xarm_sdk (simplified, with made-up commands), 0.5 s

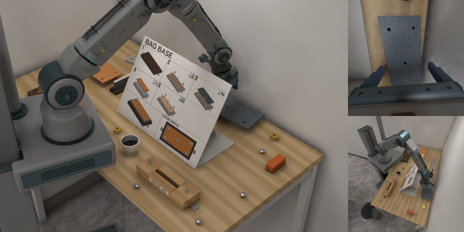R 647 54 79, 23 11 -97, 88 41 25, 110. Base. Camera -165 -1284 1202, 33 72 -62, 91 -41 0
arm.set_servo_cartesian([646.6, 53.9, 78.5, 165.3, -0.2, 114.9])
arm.set_gripper_position(850)
base.move(0.0, 0.0, 0.0)

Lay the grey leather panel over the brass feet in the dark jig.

arm.set_servo_cartesian([646.2, 52.8, 61.9, 165.2, -0.1, 114.8])
